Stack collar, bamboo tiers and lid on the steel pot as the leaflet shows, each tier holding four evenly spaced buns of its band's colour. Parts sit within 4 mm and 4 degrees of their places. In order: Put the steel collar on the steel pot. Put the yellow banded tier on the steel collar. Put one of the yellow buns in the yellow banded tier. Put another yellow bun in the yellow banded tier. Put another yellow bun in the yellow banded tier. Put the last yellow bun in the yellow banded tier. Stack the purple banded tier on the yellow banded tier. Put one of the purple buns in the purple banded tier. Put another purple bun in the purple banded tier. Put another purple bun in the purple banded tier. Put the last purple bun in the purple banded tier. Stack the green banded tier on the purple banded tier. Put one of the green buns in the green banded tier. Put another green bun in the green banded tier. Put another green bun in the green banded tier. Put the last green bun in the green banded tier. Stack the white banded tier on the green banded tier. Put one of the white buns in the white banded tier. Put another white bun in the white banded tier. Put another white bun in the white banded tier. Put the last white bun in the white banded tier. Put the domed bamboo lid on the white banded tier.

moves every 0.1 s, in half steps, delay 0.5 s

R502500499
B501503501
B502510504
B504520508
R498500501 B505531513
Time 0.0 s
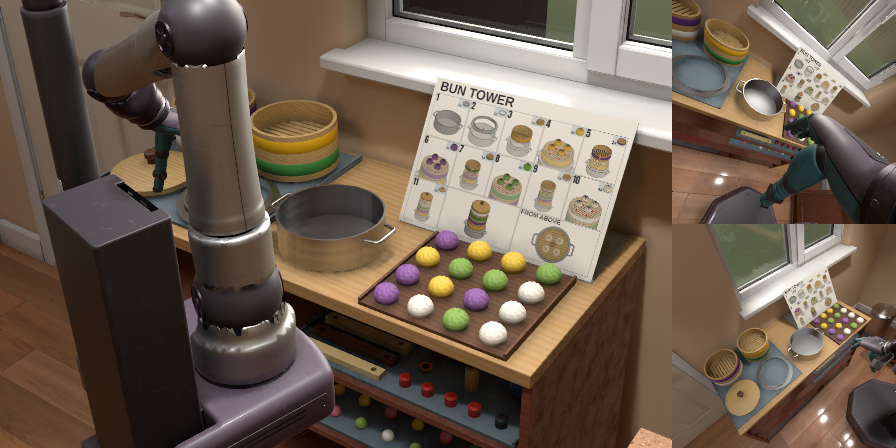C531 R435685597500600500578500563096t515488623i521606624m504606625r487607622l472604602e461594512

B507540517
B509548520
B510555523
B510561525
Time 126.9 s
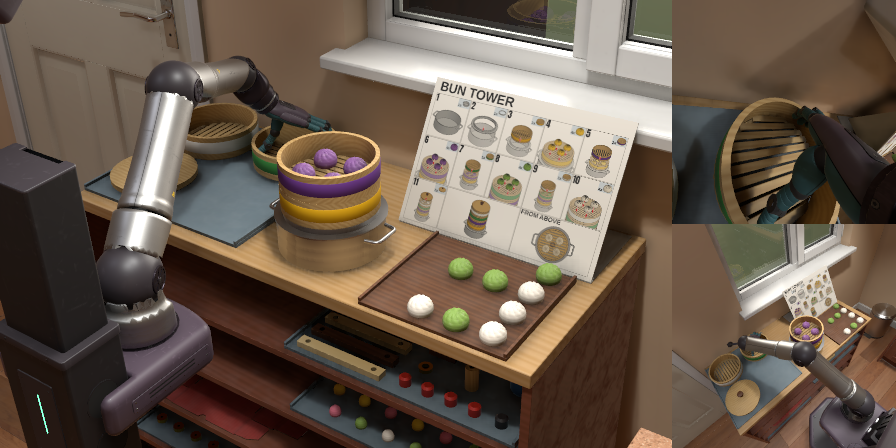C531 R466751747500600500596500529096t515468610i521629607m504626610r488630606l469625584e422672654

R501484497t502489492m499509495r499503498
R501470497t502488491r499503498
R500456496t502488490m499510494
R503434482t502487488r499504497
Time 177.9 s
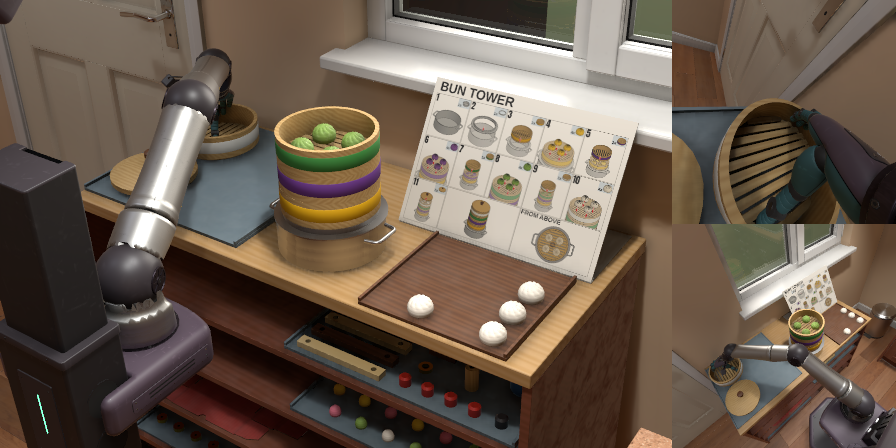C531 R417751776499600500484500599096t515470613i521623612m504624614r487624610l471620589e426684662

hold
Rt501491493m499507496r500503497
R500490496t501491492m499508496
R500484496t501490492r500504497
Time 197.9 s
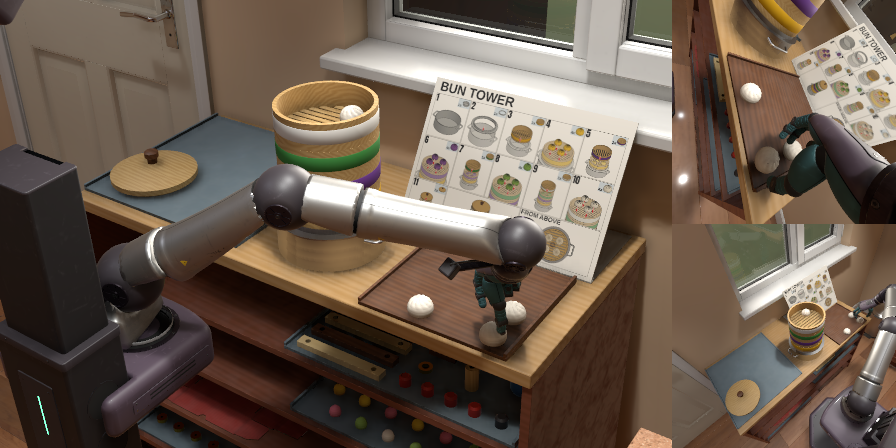C531 R556746579509600502484500599060t515509625i524584625m506584625r490540566l479539559e475680568

R500554500
R499562498t500504500i500494500m500495500
R497546499t500504500i500495500m500495500
R497524499t500504500i500495500m500495500
Rt500504500i500496500m500495500
Rt500504500i500496500m500495500
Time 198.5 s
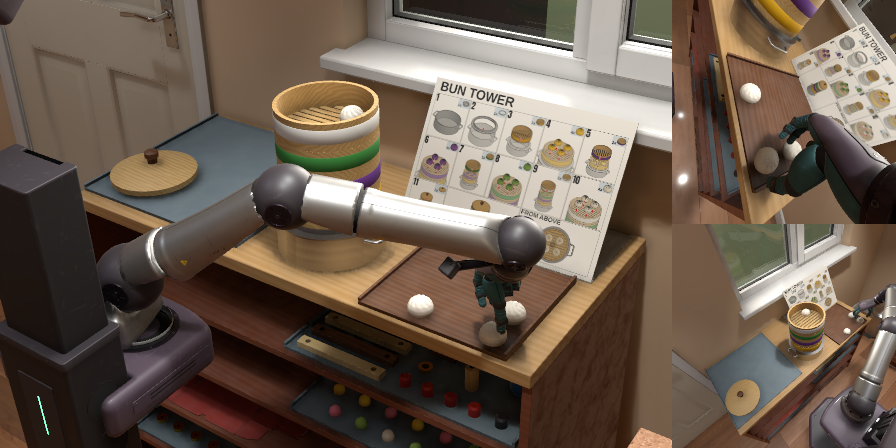C531 R556746579509600502484500599058t515510625i524583625m506583625r490540566l479539559e475680568

Rt500501500i500501500m500495500
Rt500499500m500495500
Rt500505499i500498500m500499500
Rt501508499m500499499r500500497l500500498
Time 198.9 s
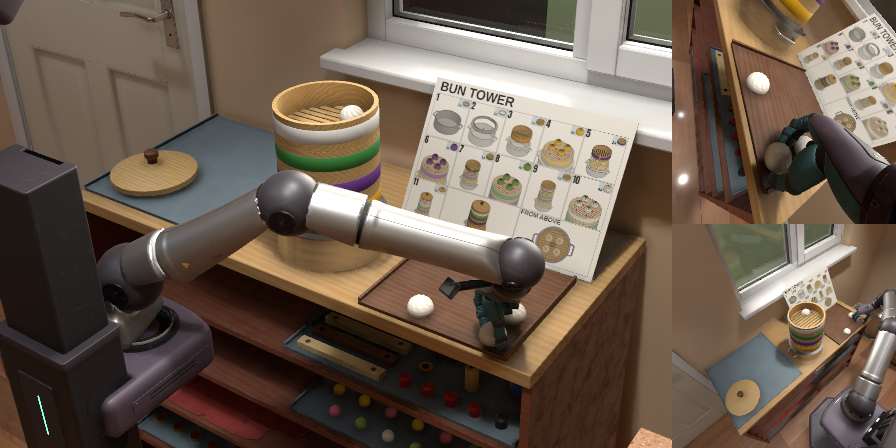C531 R557755579509600502484500599046t515515625i524575625m506576625r490540566l479539559e476683567

R497496499i500497500
R497484499i500497500m500497499r500500497l501500497
R495466503t500505499r500500497
R483444514l500501498
R468428528
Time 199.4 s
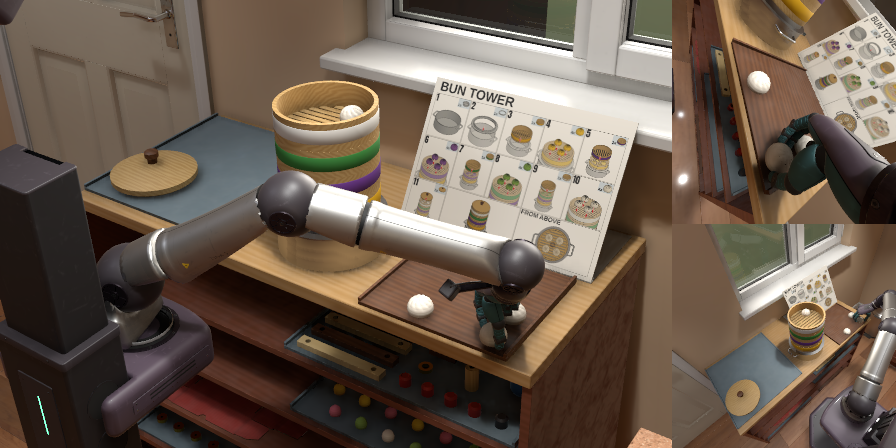C531 R557756579509600502484500599041t515516625i524574625m506572626r490540566l479539559e476683567

R451412542r499501498l500501499
R440404553
R433398560
R429396564t500506499i499497499l500500499
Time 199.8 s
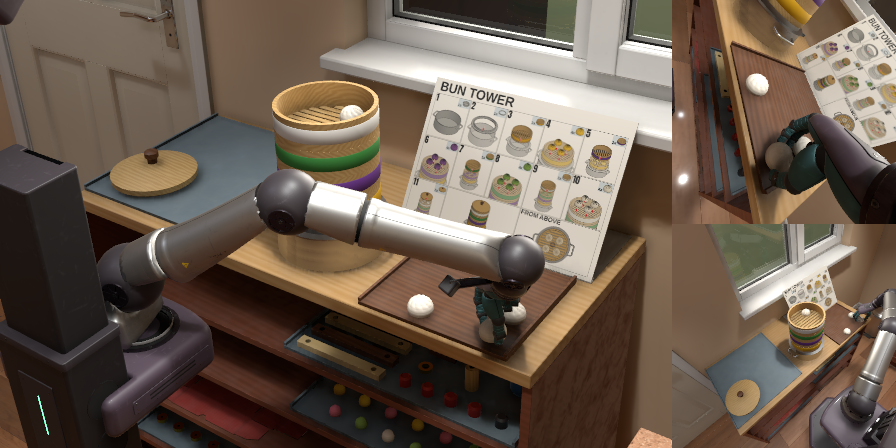C531 R557754579509600502484500599040t515518624i524573626m507572625r490540562l479539556e476682567

R425396566m500497499
R423396567
R423396567r500501499
R424396569
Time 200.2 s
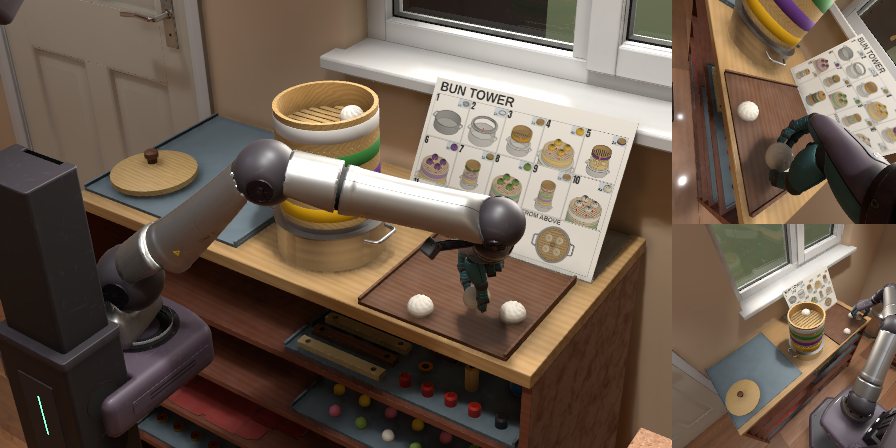C531 R549738586509600502484500599039t515518624i524573626m507572625r490541560l479540555e468671570

R424398569
R423398570
R423400570
R421400571
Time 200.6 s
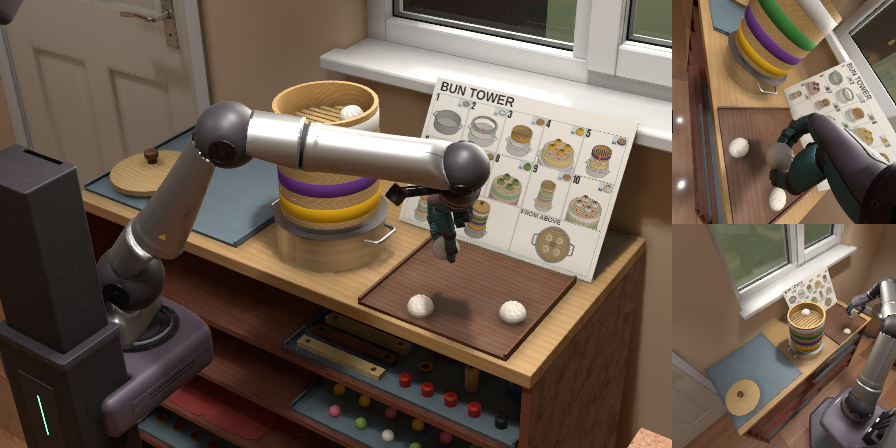C531 R536721598509600501484500599038t515519624i523572625m507571625r490541560l478540554e455658576

R420404574
R419406576
R417414580
R414422584
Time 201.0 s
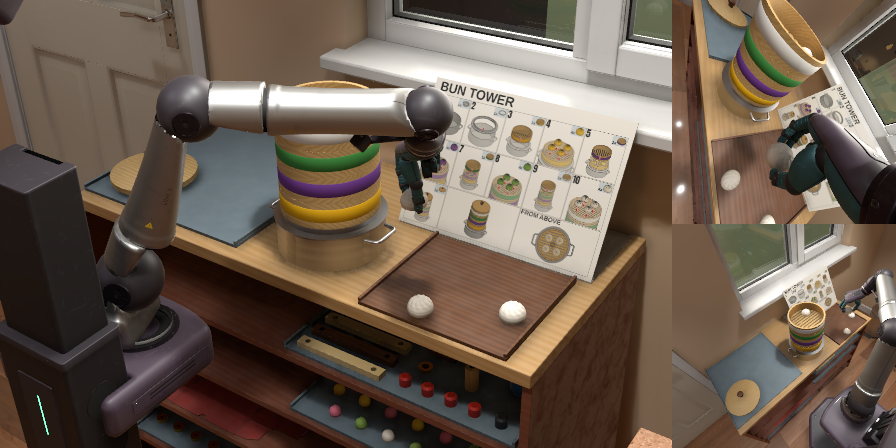C531 R525706608509600501484500599038t515519624i523572625m507571625r490542559l478540554e441649581

R413438589
R409456594
R409476599
R410490600
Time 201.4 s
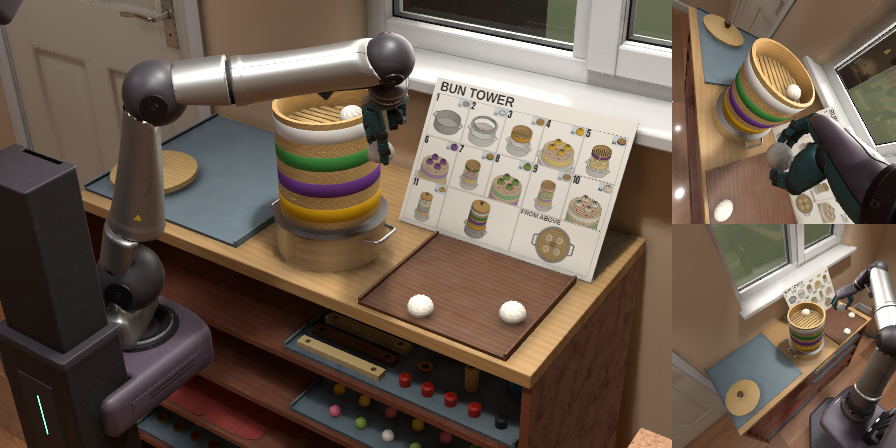C531 R511687622509600501484500599037t515519624i523572625m507571625r490542559l478540554e428644585

R415502597
R419508593
R429512580
R441514566
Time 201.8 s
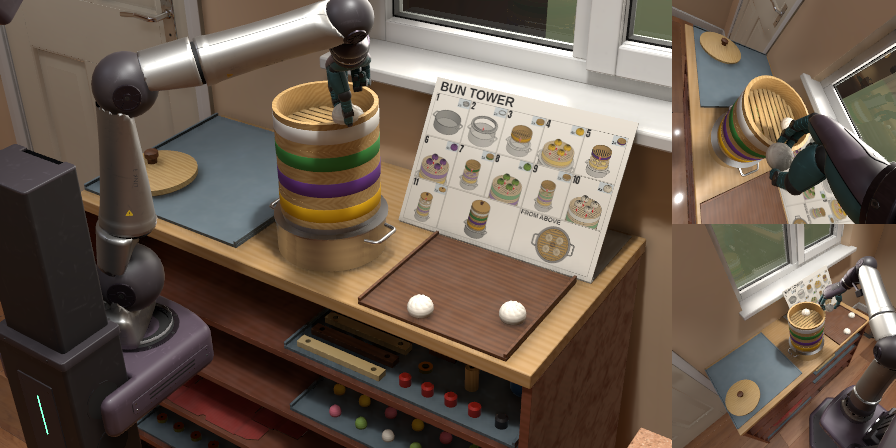C531 R498678636509600501484500599037t515519624i523572625m507571625r490542559l478540554e417642588

R464510542
R481504520
hold
hold
